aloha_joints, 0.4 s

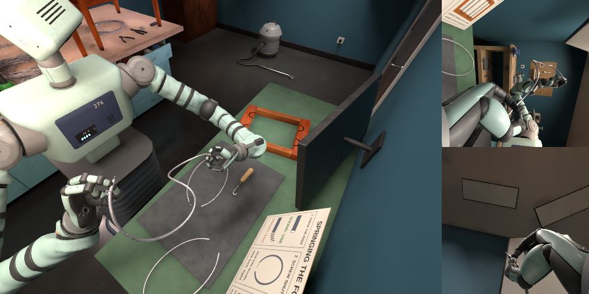R joints 41 51 -27 122 -84 -44 159, 480 -138 537, 73 56 39, -32 -21 92, 0, tips 15 32 91, 16 43 92, 6 38 52. L joints 48 37 -26 73 -63 106 -155, 465 114 352, -62 -48 63, -19 86 48, 0, tips 15 -32 91, 16 -43 92, 6 -38 53. Torso joints 261. Base. Camera 720 -182 834, -37 54 -76, 82 58 1
[0.832, 0.647, -0.461, 1.273, -1.093, 1.856, -2.702, 0.00, 0.015, -0.032, 0.091, 0.016, -0.043, 0.092, 0.006, -0.038, 0.053, 0.707, 0.884, -0.471, 2.132, -1.469, -0.776, 2.779, 0.00, 0.015, 0.032, 0.091, 0.016, 0.043, 0.092, 0.006, 0.038, 0.052, 0.261, 0.000, 0.000, 0.000]

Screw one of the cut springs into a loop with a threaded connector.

[0.960, 0.724, -0.536, 1.291, -1.226, 1.914, -2.757, 0.01, 0.017, -0.045, 0.083, 0.019, -0.030, 0.083, 0.006, -0.038, 0.053, 0.698, 0.841, -0.491, 2.101, -1.456, -0.783, 2.744, 0.00, 0.015, 0.042, 0.085, 0.019, 0.030, 0.081, 0.006, 0.038, 0.053, 0.261, 0.000, 0.000, 0.000]
